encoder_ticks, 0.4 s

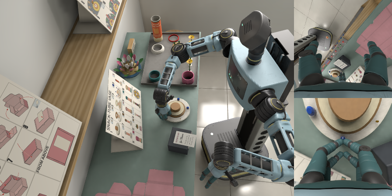R joints 71 19 -81 80 -108 89 116, 505 -50 49, 1 0 -100, -55 84 0, 0, tips 19 -6 132, 19 7 132, -19 8 131, -19 -6 131. L joints 116 88 -88 109 -80 115 39, 369 430 297, 0 0 -100, 96 28 0, 112, tips 19 66 131, 19 -66 131, -19 -66 131, -19 66 131. Torso joints 657. Base. Camera 579 726 1362, 0 -58 -81, -97 19 -14
2856,2267,1126,2960,815,3060,3373,0,19,-6,132,19,7,132,-19,8,131,-19,-6,131,3364,3047,1043,3283,1140,3362,2492,112,19,66,131,19,-66,131,-19,-66,131,-19,66,131,657,0,0,2048

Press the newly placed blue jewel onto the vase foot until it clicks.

2844,2263,1118,2945,806,3043,3367,0,19,13,120,19,-23,113,-19,-19,115,-19,20,114,3363,3043,1042,3278,1139,3361,2491,112,19,66,131,19,-66,131,-19,-66,131,-19,66,131,657,0,0,2048
